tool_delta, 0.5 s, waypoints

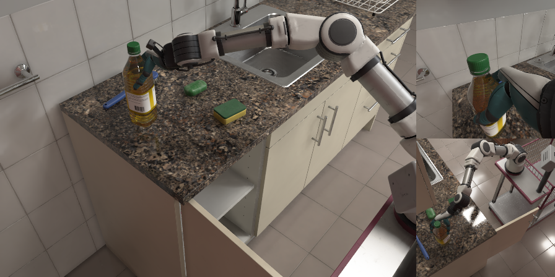R -218 651 985, -66 75 -9, -13 0 99, 81, tips 16 4 125, 22 100 125, 4 99 125, -13 94 121. Camera 1728, 0 68 74, 100 0 0

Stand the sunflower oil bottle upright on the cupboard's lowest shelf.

R516500483500500500483t502542493i499478502m500487500r500492501
